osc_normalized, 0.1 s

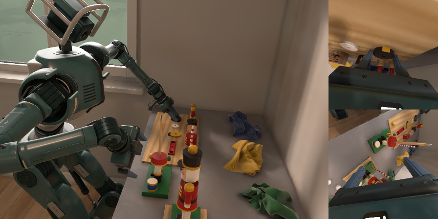R 356 -284 979, 26 63 -73, 10 73 67, 110. L 432 483 757, 65 0 -76, 0 100 0, 56. Base. Camera 500 -1062 1501, -8 91 -41, 99 11 5

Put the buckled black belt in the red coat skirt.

[0.000, 0.000, 0.000, 0.000, 0.000, 0.000, -1.00, -0.001, -0.039, 0.075, 0.000, 0.000, 0.000, 0.13, 0.000, 0.000, 0.000]
